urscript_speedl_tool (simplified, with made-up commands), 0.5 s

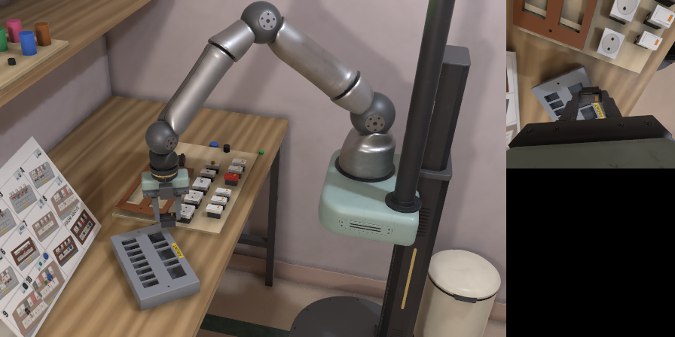R -193 902 1210, 1 100 0, 98 -1 17, 41. Base. Camera 996, 1 53 85, 100 -2 0

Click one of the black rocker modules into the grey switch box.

speedl(in_tool([-0.075, -0.167, 0.024, -0.01, 0.00, -0.52]), a=5)
rq_move(183)
set_base([0.000, 0.000, 0.000])
